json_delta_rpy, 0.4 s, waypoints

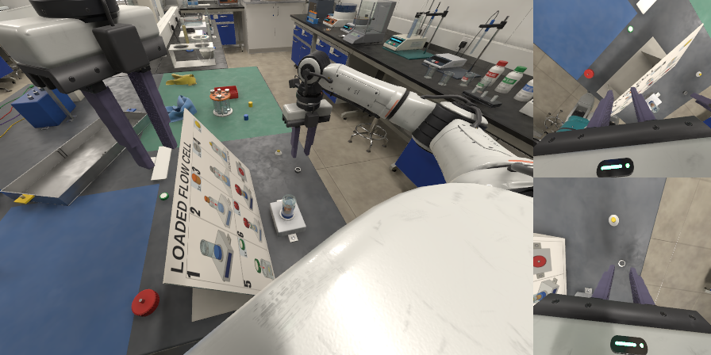R 470 -437 891, -1 0 -100, -38 -93 0, 35. L 430 -49 1115, 0 0 -100, 52 -86 0, 41. Base. Camera 134 -47 1309, 54 -40 -74, -60 -80 0

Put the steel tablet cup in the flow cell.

{"right": {"position": {"x": 1.4, "y": -0.3, "z": -71.1}, "rotation": {"roll": 0.0, "pitch": -0.3, "yaw": 0.0}}, "left": {"position": {"x": 0.0, "y": -0.1, "z": -0.1}}, "base": {"forward": 0.0, "left": -0.1, "turn_left": 0.0}}
